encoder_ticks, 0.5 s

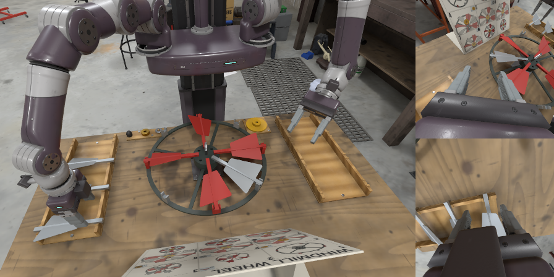R joints 26 73 -1 66 1 43 -114, 532 -411 100, -1 1 -100, 100 -3 -1, 68. L joints 34 23 52 93 86 52 16, 439 230 197, 50 -60 -62, -77 -64 0, 62. Torso joints 875. Base. Camera 876 -111 672, -70 9 -71, 15 99 -2
2338,2880,2034,2795,2057,2539,750,68,2432,2310,2636,3102,3028,2635,2231,62,875,0,0,2048

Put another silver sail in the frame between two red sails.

2349,2930,2025,2737,2051,2547,728,68,2432,2310,2636,3102,3028,2634,2231,62,875,0,0,2048
